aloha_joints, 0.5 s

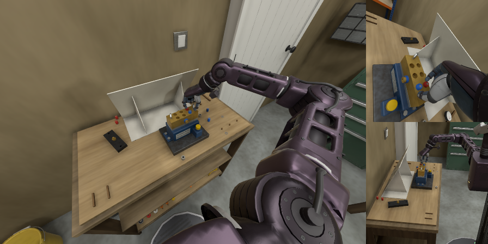R joints 100 82 -94 110 100 -59 -11, 451 -295 189, 0 0 -100, 78 63 0, 17, tips 13 20 105, 12 62 105, 5 37 60, -9 34 55, -18 32 48. Torso joints 660. Base. Head -32 47. Camera 118 -45 541, 58 -36 -73, -53 -85 0
[1.745, 1.423, -1.634, 1.928, 1.750, -1.032, -0.200, 0.21, 0.013, 0.020, 0.105, 0.012, 0.062, 0.105, 0.005, 0.037, 0.060, -0.009, 0.034, 0.055, -0.018, 0.032, 0.048, 0.660, 0.000, 0.000, 0.000, -0.558, 0.819]

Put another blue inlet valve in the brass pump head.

[1.683, 1.464, -1.594, 1.617, 1.964, -1.128, -0.656, 0.20, 0.013, 0.021, 0.105, 0.012, 0.059, 0.106, 0.005, 0.037, 0.062, -0.009, 0.034, 0.055, -0.017, 0.032, 0.049, 0.660, 0.000, 0.000, 0.000, -0.559, 0.819]
